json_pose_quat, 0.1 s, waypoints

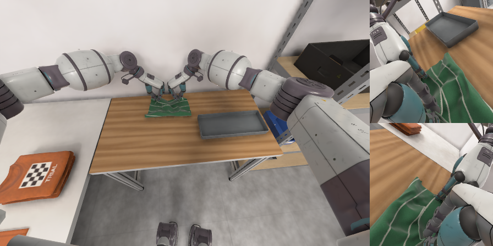R 769 132 863, 0 0 -100, -20 98 0, 0, tips 21 44 153, 29 62 154, 6 59 154. L 744 249 866, 0 0 -100, -20 98 0, 0, tips 21 -45 153, 31 -63 155, 5 -59 154. Camera 188 9 1432, 57 7 -82, 13 -99 0
{"right": {"position": [0.769, 0.132, 0.863], "rotation": [0.000, 0.102, -0.995, -0.002], "gripper": 0.000, "thumb": [0.021, 0.044, 0.153], "index": [0.029, 0.062, 0.154], "middle": [0.006, 0.059, 0.154]}, "left": {"position": [0.744, 0.249, 0.866], "rotation": [0.001, -0.101, 0.995, 0.002], "gripper": 0.000, "thumb": [0.021, -0.045, 0.153], "index": [0.031, -0.063, 0.155], "middle": [0.005, -0.059, 0.154]}}

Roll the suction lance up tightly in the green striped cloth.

{"right": {"position": [0.767, 0.132, 0.856], "rotation": [-0.002, 0.102, -0.995, -0.002], "thumb": [0.023, 0.058, 0.149], "index": [0.029, 0.053, 0.151], "middle": [0.007, 0.056, 0.152]}, "left": {"position": [0.744, 0.249, 0.860], "rotation": [0.002, -0.102, 0.995, -0.001], "gripper": 0.001, "thumb": [0.023, -0.061, 0.148], "index": [0.029, -0.052, 0.150], "middle": [0.006, -0.056, 0.152]}}
